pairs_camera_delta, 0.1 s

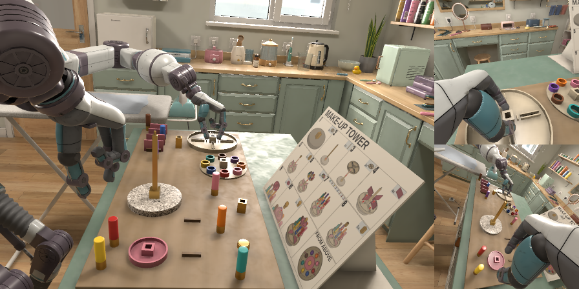R -198 56 553, -7 92 39, 44 -32 84, 20, tips 21 30 153, 22 86 155, 9 54 93. L -15 -37 1264, 0 100 -8, -99 -1 -15, 12, tips 22 -35 153, 23 -80 155, 8 -54 89. Camera 1343, 7 -92 -39

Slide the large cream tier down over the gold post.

R: grip=-1 thumb thumb_x=-1 thumb_y=+0 thumb_z=+0 index index_x=+0 index_y=+0 index_z=+0 middle middle_x=+0 middle_y=+0 middle_z=+0 | L: position x=+1 y=-7 z=-3 grip=-12 thumb thumb_x=+1 thumb_y=-13 thumb_z=-3 index index_x=+2 index_y=+14 index_z=-4 middle middle_x=+0 middle_y=+0 middle_z=-3
